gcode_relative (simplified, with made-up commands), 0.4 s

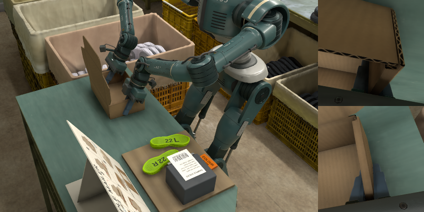R 485 -224 22, 55 -5 -83, -7 -100 2, 9. L 499 1 21, 45 -2 -89, 6 100 1, 9. Base. Camera 972 1055 966, -40 -67 -62, -87 50 2

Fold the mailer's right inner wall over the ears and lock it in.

T1 G91 G1 X-27.7 Y3.0 Z1.1 A-0.3 B-0.3 C2.6 S0.6
T2 G91 G1 X-39.1 Y4.3 Z1.1 A0.0 B0.2 C3.0 S0.0
